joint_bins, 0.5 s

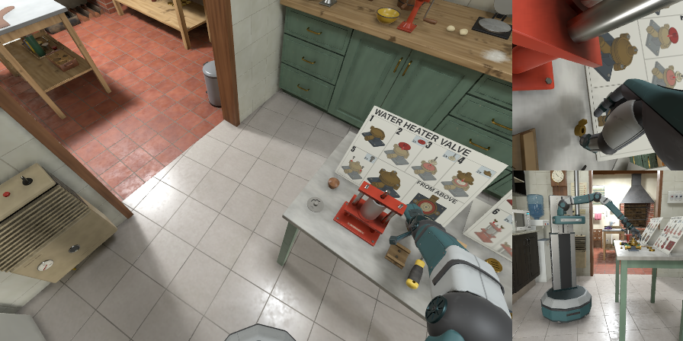R joints -64 71 65 -1 -40, 394 665 843, 45 4 -89, -9 100 0, 22, tips 15 21 125, 15 73 125, 6 44 75. Torso joints 708. Base. Head 102 56. Camera -75 243 1648, -12 55 -83, 98 21 0

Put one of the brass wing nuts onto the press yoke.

131 147 106 132 129 58 128 128 128 128 128 128 128 128 128 128 128 128 128 128 128
